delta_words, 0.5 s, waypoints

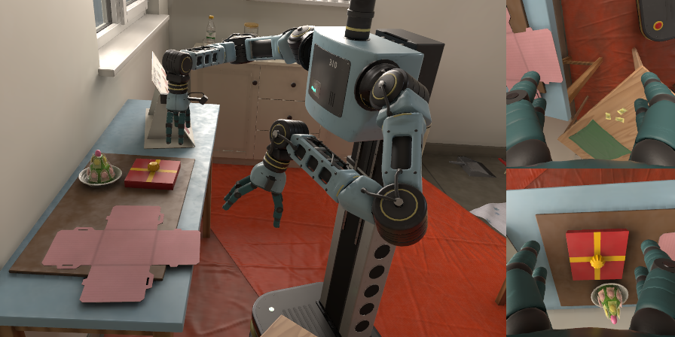R -199 558 1235, 0 100 -1, -3 0 -100, 112, tips 19 -66 131, 19 66 131, -19 66 131, -19 -66 131. L 39 592 868, -31 95 1, 95 31 -3, 112, tips 19 66 131, 19 -66 131, -19 -66 131, -19 66 131. Base. Camera 1510, 3 48 88, 100 -7 0

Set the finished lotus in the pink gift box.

R right 1 up 1 near 1 tipaway 0t500500500i500500500m500500500r500500500 L right 1 near 1 tipaway 0t500500500r500500500 B518458501
